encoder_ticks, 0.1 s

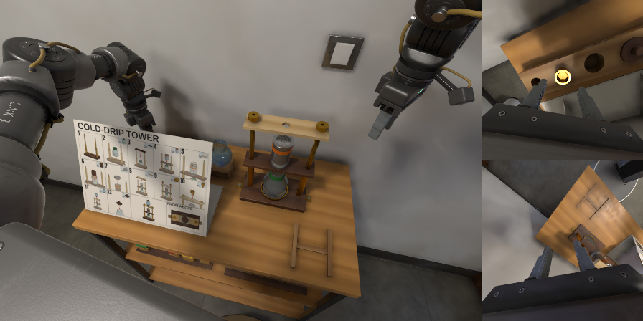R joints 120 7 -122 75 -71 36 95, 600 -123 348, 0 0 -100, -87 49 0, 42. L joints 91 45 -123 50 -65 21 -108, 577 566 111, -1 0 -100, -45 -89 0, 60. Torso joints 781. Base. Head 21 49. Camera 123 28 693, 61 23 -76, 36 -93 0
3414,2122,664,2900,1239,2456,3129,42,3084,2557,644,2612,1309,2287,824,60,781,0,0,2048,2288,2610

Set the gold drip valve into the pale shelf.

3414,2121,663,2899,1239,2457,3128,42,3069,2550,645,2600,1320,2290,824,60,780,0,0,2048,2288,2610
